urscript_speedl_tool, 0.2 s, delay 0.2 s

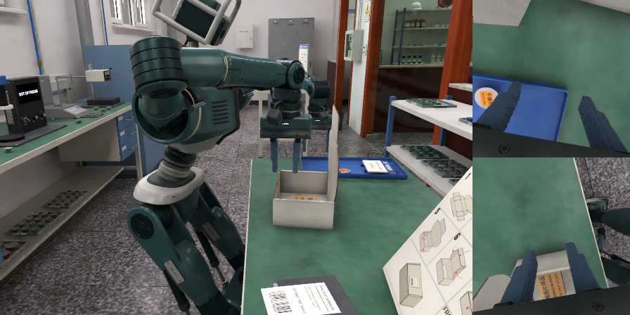R 108 268 785, 0 100 0, -98 0 18, 36. L 278 354 1235, -1 100 0, -98 -1 19, 70. Base. Camera 478, -1 30 96, 100 2 0

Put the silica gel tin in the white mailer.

speedl(in_tool([0.000, 0.000, 0.000, 0.00, 0.00, 0.00]), a=5) # right
rq_move(173) # right
speedl(in_tool([-0.165, -0.210, 0.042, 0.00, 0.00, 0.00]), a=5) # left
rq_move(93) # left
set_base([0.000, 0.000, 0.00])
